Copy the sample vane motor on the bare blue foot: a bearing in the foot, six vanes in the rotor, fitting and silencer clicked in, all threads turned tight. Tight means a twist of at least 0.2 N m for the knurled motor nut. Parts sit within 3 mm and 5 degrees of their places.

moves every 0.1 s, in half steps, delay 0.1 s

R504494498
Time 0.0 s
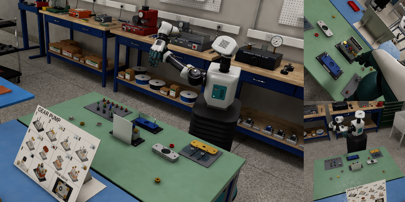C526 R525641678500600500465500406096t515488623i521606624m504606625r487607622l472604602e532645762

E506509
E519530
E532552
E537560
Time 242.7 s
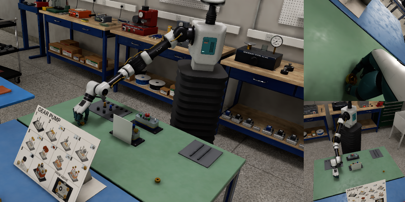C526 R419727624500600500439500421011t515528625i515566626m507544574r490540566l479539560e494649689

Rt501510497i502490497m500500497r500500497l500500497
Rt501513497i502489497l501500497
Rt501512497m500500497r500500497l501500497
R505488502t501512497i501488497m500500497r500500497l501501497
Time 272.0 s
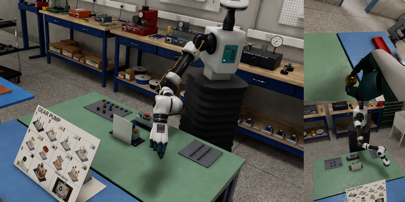C526 R529689511499600500499500400011t515527624i516563625m506544564r490541557l479541552e537655614

R502470502t501512497m500501499r500502499l500501499
hold
hold
hold
B498501497
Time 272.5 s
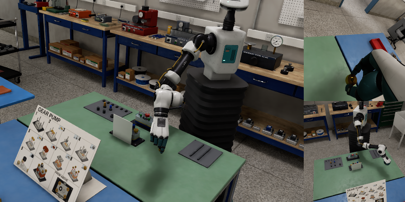C526 R529684511500600500499500400012t516527624i516563625m506545562r490543556l478542551e535653613

B491503487
B481506472
B471510457
B463513444
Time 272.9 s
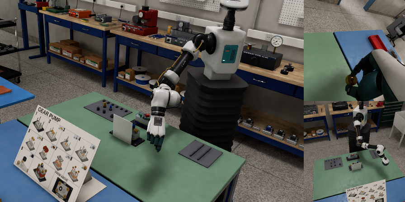C526 R523685517500600501496501400012t516528624i516563625m506545562r490543556l478542551e533653620

B457516435
B452518427
B450519424
B449519422
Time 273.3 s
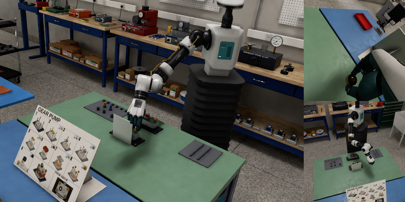C526 R499684557500600500478500402012t516528624i516563625m506545562r490543556l478542551e527653655

B452519426
B456517432
B462514441
B470511454
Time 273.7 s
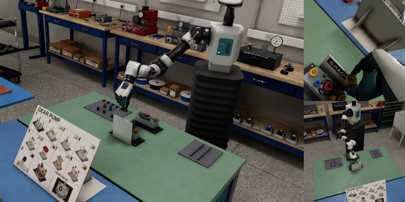C526 R480684607500600500458500409012t516527624i516563625m506545562r490543556l478542551e529653696

B478508467
B488504482
hold
hold
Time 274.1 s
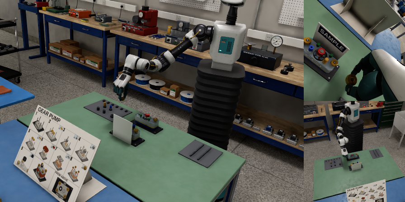C526 R476683632500600500449500414012t516527624i516563625m506545562r490543556l478542551e533653716

hold
hold
hold
R509492508
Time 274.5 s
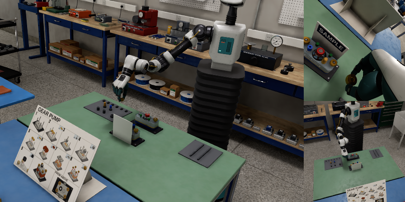C526 R475684631500600500449500414012t516527624i516563625m506545562r490543556l478542551e532653716

R527486515500498500500
R548482526500494500500
R577492541501492502500
R597510554501490502500
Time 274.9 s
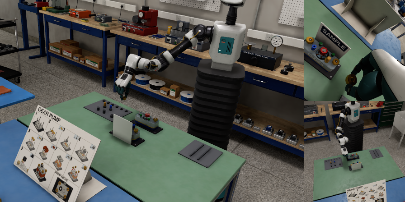C526 R479682633500600500450500413012t516527624i516563625m506545562r490543556l478542551e532654721

R604540556500488500500
R596564553500486500500
R569580538500488500500
R541580521500492500500
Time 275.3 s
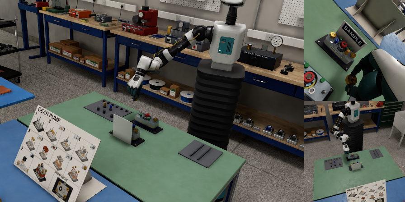C526 R497689643498600500457499410012t516527624i516563625m506545562r490543556l478542551e532655741

R520570507500494500500
R510556503500494500500
R506532501
hold
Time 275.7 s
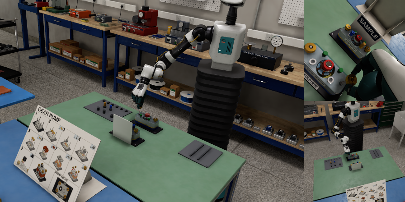C526 R502703646498600500461499408012t516527624i516563625m506545562r490543556l478542551e539661744

R503498500
hold
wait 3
R500498497
hold
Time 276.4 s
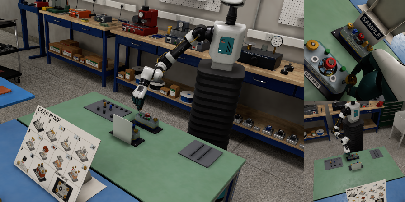C526 R502705646498600500462499408012t516527624i516563625m506545562r490543556l478542551e539662744

hold
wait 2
R503500500
R503504500501502502500
R503508500t502512497i501490498
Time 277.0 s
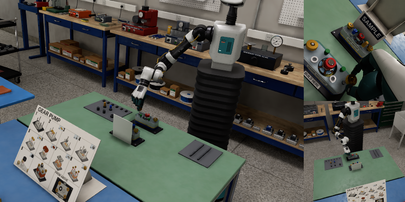C526 R502705646498600500462499408012t516527624i516563625m506545562r490543556l478542551e540662744

R502508499
R502508499
R502508499i502488496
R503508500
